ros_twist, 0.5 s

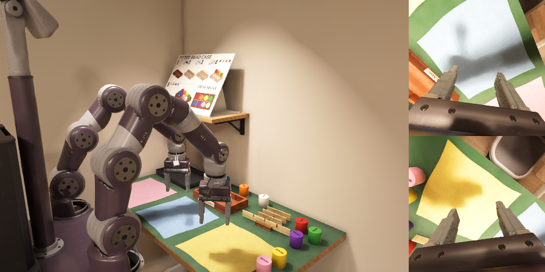R 387 -187 127, 0 1 -100, -69 72 1, 70. L 450 106 116, 1 0 -100, -69 72 0, 70. Base. Camera -188 -829 613, 62 75 -24, 77 -64 0

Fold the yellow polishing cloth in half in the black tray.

right_twist: {linear: {x: 0.038, y: -0.073, z: -0.033}, angular: {x: 0.00, y: 0.00, z: 0.58}}
right_gripper: {position: 0.063}
left_twist: {linear: {x: -0.007, y: -0.155, z: -0.018}, angular: {x: 0.00, y: 0.00, z: 0.59}}
left_gripper: {position: 0.063}
cmd_vel: {linear: {x: 0.000, y: 0.000}, angular: {z: 0.000}}
